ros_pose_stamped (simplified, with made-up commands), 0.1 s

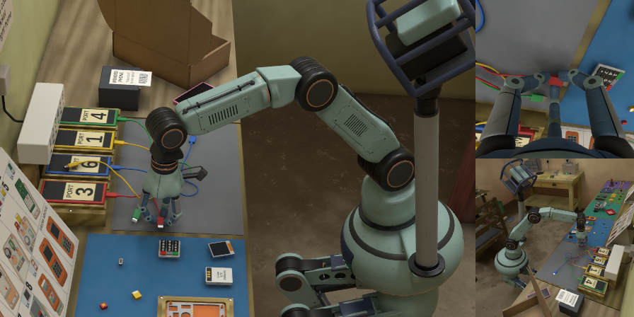R 560 206 25, 1 1 -100, 25 97 1, 17, tips 0 -17 146, 15 7 146, -15 8 146. Base. Camera 556 1529 1227, -9 -79 -61, -99 5 9
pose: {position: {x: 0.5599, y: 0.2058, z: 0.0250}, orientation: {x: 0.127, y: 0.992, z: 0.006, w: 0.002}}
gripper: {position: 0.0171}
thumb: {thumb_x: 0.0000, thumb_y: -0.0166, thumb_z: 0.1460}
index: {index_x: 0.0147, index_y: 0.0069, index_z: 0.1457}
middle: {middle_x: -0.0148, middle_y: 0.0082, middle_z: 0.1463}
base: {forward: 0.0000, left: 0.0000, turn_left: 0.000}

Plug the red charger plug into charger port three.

pose: {position: {x: 0.5323, y: 0.1964, z: 0.0260}, orientation: {x: 0.054, y: 0.999, z: 0.006, w: 0.002}}
gripper: {position: 0.0026}
thumb: {thumb_x: 0.0000, thumb_y: -0.0106, thumb_z: 0.1434}
index: {index_x: 0.0072, index_y: 0.0038, index_z: 0.1424}
middle: {middle_x: -0.0065, middle_y: 0.0034, middle_z: 0.1420}
